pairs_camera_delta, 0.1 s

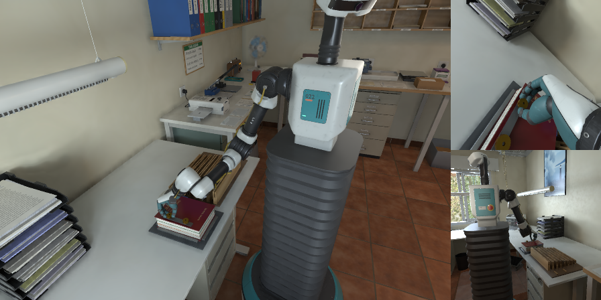R -238 274 1059, 4 87 50, -96 -10 26, 17, tips 15 30 124, 25 62 126, 6 62 125, -10 42 56, -22 42 51. Base. Camera 864, -4 -86 -51

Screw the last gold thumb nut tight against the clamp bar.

position x=+0 y=-1 z=-1 rotation rx=+1.9 ry=+24.0 rz=+14.3 grip=-15 thumb thumb_x=+3 thumb_y=+21 thumb_z=-7 index index_x=-3 index_y=-12 index_z=-4 middle middle_x=+0 middle_y=-9 middle_z=-4 ring ring_x=+0 ring_y=-1 ring_z=+1 little little_x=+1 little_y=-1 little_z=+1 | base forward=+0 left=+0 turn_left=+0.0
